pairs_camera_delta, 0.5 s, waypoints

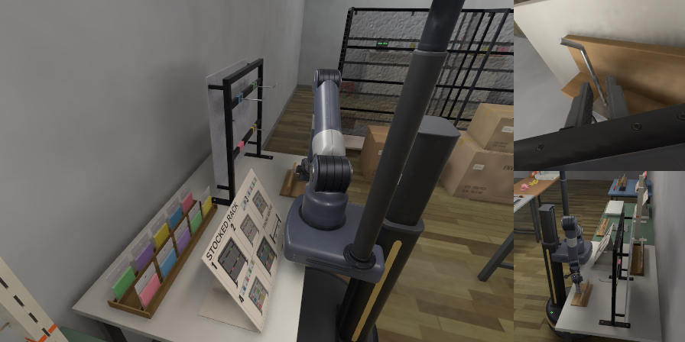R 225 16 1298, -12 19 98, -20 96 -21, 20. Base. Camera 749, 1 -85 -53

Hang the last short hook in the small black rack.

position x=+0 y=+0 z=+2 rotation rx=+0.0 ry=+0.0 rz=+0.0 grip=-20
